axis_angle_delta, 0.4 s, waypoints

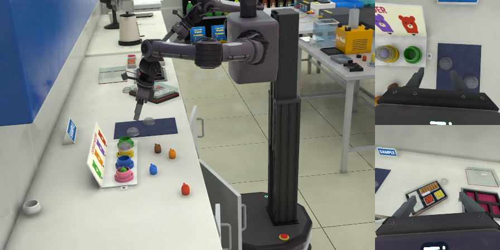R 404 -370 1109, 75 8 -66, 21 -97 11, 110. L 559 219 964, 34 -1 -94, -2 -100 0, 67. Base. Camera 450 2042 1664, -5 -92 -39, -100 8 -6

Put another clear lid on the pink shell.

right position: 0.0 -0.1 0.0
left position: -3.8 -13.8 -3.6; rotation: -0.01 -0.01 -1.00 10.2
base: 0.0 0.0 0.0
